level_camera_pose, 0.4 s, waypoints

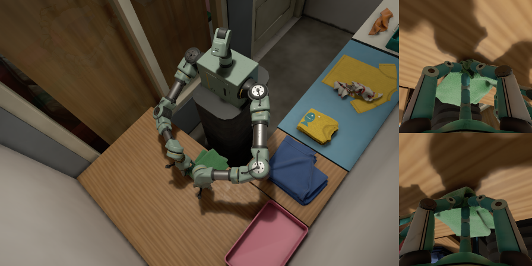R -290 1365 469, 9 99 -8, 23 6 97, 13, tips 0 -18 143, 12 7 142, -11 6 142. L -196 1366 376, -8 99 8, -95 -5 -32, 17, tips 0 20 144, 14 -9 143, -12 -7 143. Base. Camera 2204, -14 88 45, 99 16 0
R428841367509599492523506597013t500500500i500500500m500500500 L451841344492599508405495468017t500500500i500500500m500500500 B500500500

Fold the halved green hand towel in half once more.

R423833373509599492523506597037t500491503i512507504m487508504 L456833341491599508406495467037t500508502i509495503m488493503 B501500500
